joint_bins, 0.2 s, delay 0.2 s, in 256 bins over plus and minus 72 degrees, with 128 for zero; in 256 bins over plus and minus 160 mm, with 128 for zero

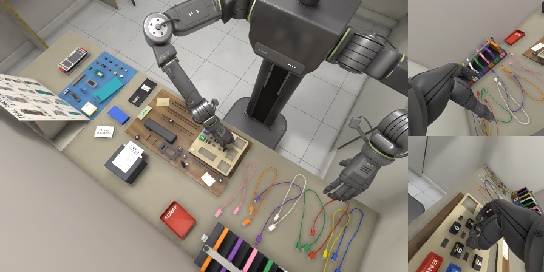R joints 93 33 -123 107 102 -24 -30, 422 -24 882, 1 0 -100, 0 100 0, 14, tips 14 21 91, 15 58 92, 5 36 62, -8 34 56, -18 32 50. L joints 131 89 -110 131 79 -77 43, 423 333 1130, 0 0 -100, -100 0 0, 81, tips 13 10 103, 18 -89 104, 3 -90 105, -11 -90 102, -24 -88 86. Torso joints 752. Base. Camera 711 111 1738, -28 -23 -93, -58 81 -3

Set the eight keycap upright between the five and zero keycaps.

128 137 128 123 133 128 119 44 128 128 128 128 128 128 128 128 128 128 128 128 128 128 128 128 128 128 128 128 128 128 255 128 128 128 128 128 128 128 128 128 128 128 128 128 128 128 128 128 128 128
